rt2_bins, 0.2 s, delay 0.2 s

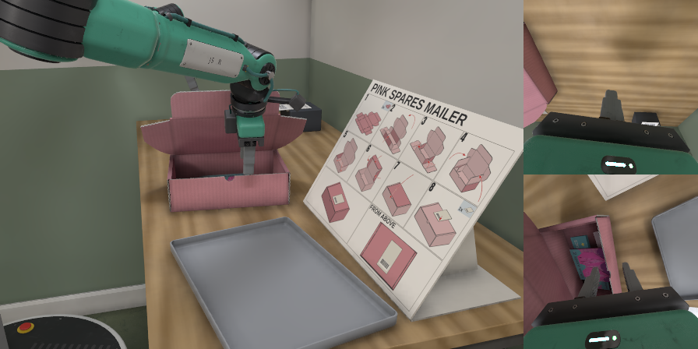R 628 -42 117, -6 30 -95, 18 -93 -31, 43. L 457 362 172, 32 3 -95, -9 100 0, 0. Base. Camera 697 -945 436, -4 93 -36, 100 4 0

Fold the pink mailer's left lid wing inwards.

0 128 131 111 111 124 127 184 128 128 128 128 128 128 255 128 128 128
